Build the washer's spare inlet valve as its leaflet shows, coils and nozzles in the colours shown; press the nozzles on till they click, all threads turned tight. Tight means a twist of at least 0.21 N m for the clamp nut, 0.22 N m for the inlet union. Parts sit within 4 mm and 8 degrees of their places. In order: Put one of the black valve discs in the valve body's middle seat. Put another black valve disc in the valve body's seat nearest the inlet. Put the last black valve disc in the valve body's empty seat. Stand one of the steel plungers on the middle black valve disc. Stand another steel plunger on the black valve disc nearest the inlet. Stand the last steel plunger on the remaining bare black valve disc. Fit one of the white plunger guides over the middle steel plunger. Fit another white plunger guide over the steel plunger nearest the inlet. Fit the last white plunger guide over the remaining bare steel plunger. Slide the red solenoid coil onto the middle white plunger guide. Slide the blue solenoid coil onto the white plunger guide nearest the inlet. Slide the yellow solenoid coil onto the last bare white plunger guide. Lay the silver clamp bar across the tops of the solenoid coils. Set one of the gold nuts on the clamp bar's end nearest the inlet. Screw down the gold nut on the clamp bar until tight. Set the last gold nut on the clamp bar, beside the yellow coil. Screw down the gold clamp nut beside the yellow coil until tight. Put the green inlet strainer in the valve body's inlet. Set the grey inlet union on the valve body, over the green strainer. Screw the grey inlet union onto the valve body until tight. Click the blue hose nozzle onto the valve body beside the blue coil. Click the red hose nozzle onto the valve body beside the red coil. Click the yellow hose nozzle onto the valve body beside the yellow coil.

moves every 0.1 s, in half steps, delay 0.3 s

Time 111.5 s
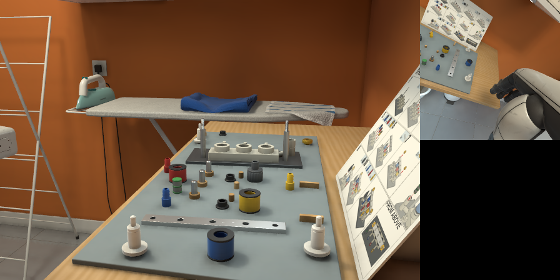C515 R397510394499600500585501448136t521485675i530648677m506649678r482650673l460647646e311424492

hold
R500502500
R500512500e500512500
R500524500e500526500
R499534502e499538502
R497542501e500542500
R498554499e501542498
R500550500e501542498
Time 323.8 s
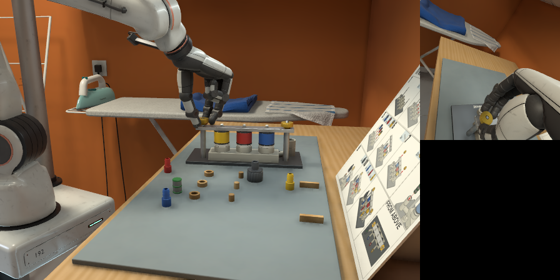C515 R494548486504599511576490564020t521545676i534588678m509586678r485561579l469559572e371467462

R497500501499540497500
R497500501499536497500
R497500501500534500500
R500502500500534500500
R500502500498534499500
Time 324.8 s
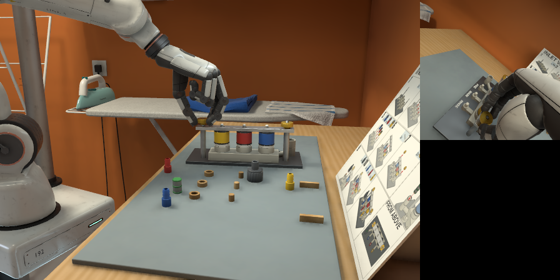C515 R494548486511599505599489496020t521545676i534587678m509586678r485561579l469559572e355472452

hold
Rt503514497
Rt501507499i499496499m500497499
Rt500500499i500501500m500501500
Rt500499500
Rt500499500i500502500m500502500
Rt500498500i500502500m500502500
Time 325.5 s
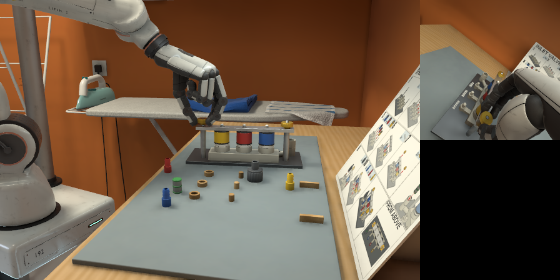C515 R494548486512599504599489488023t521544676i534588678m509586678r485561579l469559572e356472450

Rt500497500i500504500m500504500
Rt500494500i500506500m500507500r501497504l500500503
Rt501496500r500497509l501497507
Rm500504500r500498506l500498505
Rr500499504l501497507
R501492503497500501500r500500503l500500504
R504478506492502503500l501500502
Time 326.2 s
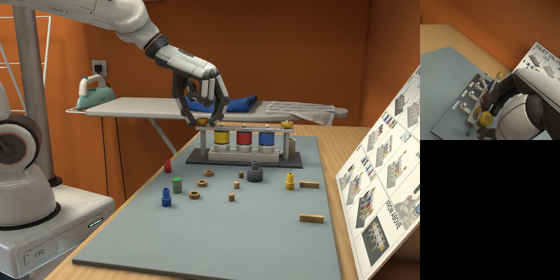C515 R494548486512599504599489488035t521538677i534595678m509594678r486558583l469559575e356472450

R506478507490502502500r500500503l501500502
R503488503r500500503l501500502
Rr500500503
Rr500500503l501499502
hold
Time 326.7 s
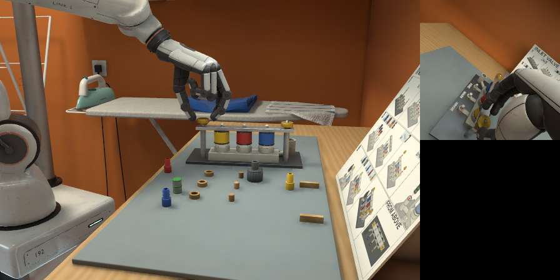C515 R495545487511599499599489487037t522537676i534596678m509595678r486557590l469557582e359471450

R501504498
R503512497
R511512501
R520506505
R522500510t500502500
R517500510
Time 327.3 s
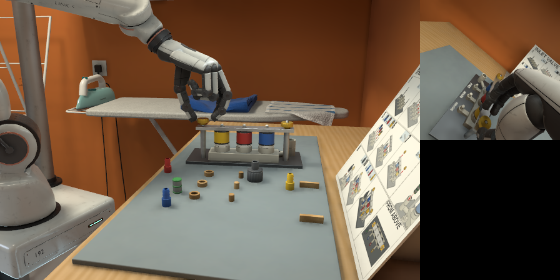C515 R495546487510599498599490488037t522537676i534596678m509595678r486557593l470555585e360471450

R514498509t500509499
R513498506t500511499
R514498504t500513498
R516498503t498513498
R516498499t497512498
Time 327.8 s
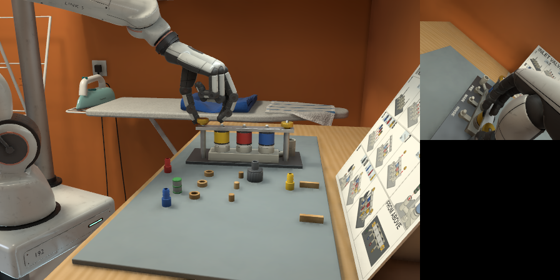C515 R500547490510599498599490487044t522530678i534596678m509595678r486557593l470555585e366469452

R515498496t496509498
R512498492t495505499
R510500492t495501499
R511500490t495498500
R510498487t496496500
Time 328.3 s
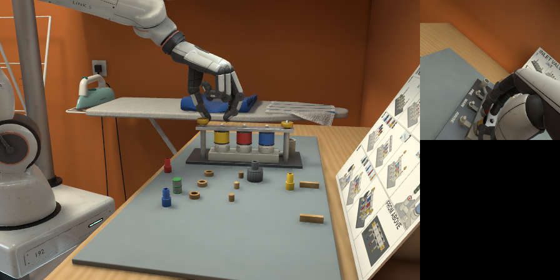C515 R503547491510599498599490487030t524544676i534596678m509595678r486557593l470555585e369468453

R507498485t498494501
R504500486t498493501
R502500486t498493502
R501500483t498492502
R497502483t499491502
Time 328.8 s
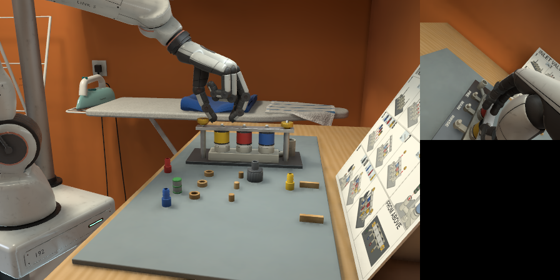C515 R507547488510599499599490487030t521544675i534596678m509595678r486557593l470555585e370468455

R492502483t499491501
R490502484t499491501
R488502483t498489501
R484502486
R484504488t498487502
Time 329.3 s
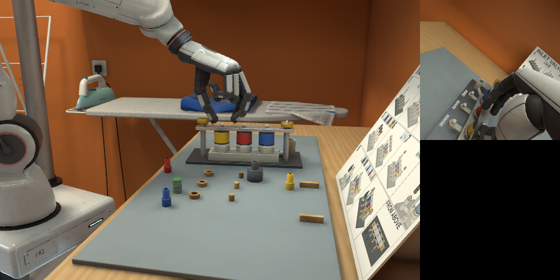C515 R507547485510599499599490487032t521542676i534596678m509595678r486557593l470555585e369468455

R482504492t500486502
R480504495t501486502
R480502500
R481502502t505490502
R482502505t507494501
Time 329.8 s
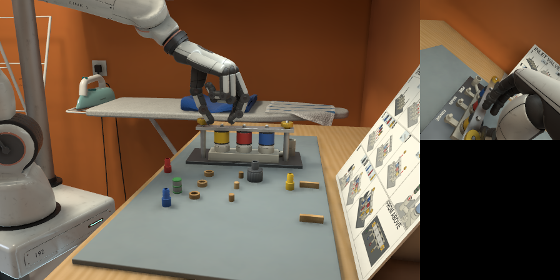C515 R504547481511599499599489488035t517539676i534596678m509595678r486557593l470555585e365469454

R483500508t508498501
R487498509t508501500
R489498510t508504500
R490498513t507507500
R492498516t507509499
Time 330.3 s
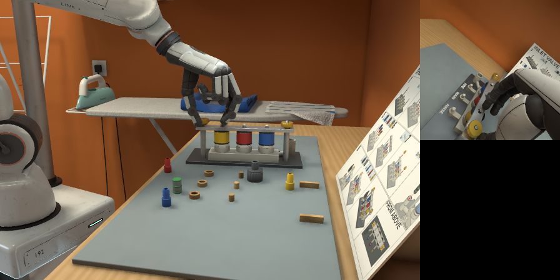C515 R500547482511599498599489488046t518528678i534596678m509595678r486557593l470555585e362470453

R497498516t506510499
R500498515t506512499
R501498516t505513498
R504498515t504515498
R509498515t503515497
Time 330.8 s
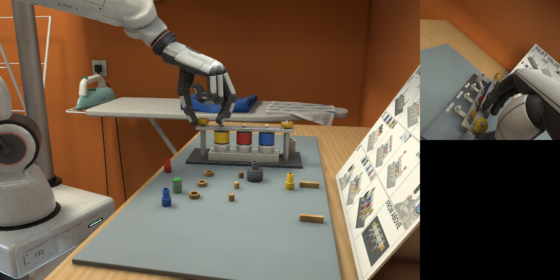C515 R498547485510599498599490488045t521529678i534596678m509595678r486557593l470555585e361470452

R511498514t501516497
R513498510t499515497
R513498506t497513498
R514498504t495510498
R514498502t494506499
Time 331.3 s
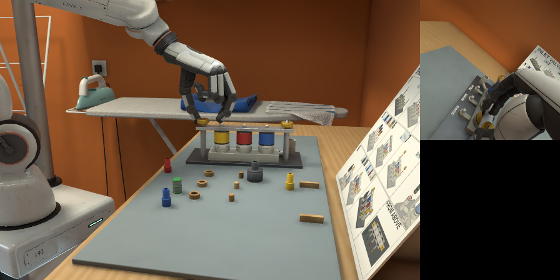C515 R499547490510599498599490488039t527536677i534596678m509595678r486557593l470555585e364469451

R513498500t493501499
R512498497t494497500
R511498494t495495501
R512500492t495494501
R511500490t495493501
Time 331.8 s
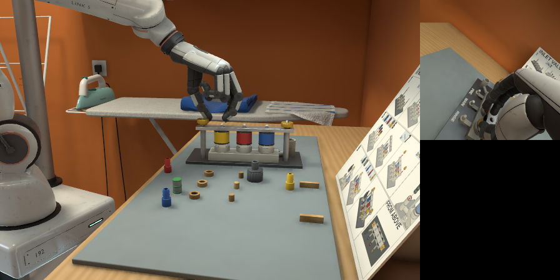C515 R503547491510599498599490488026t524548675i534596678m509595678r486557593l470555585e368468453

R510498487t496492501
R507498485t496492501
R503500484t497492501
R501502483t497492501
R499502482
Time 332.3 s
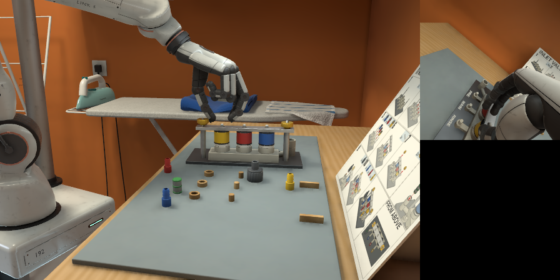C515 R506547490510599499599490488031t521543676i534596678m509595678r486557593l470555585e370468454

R497502483t496491501
R492502483
R490504484t496490502
R488504483t497489502
R486504487
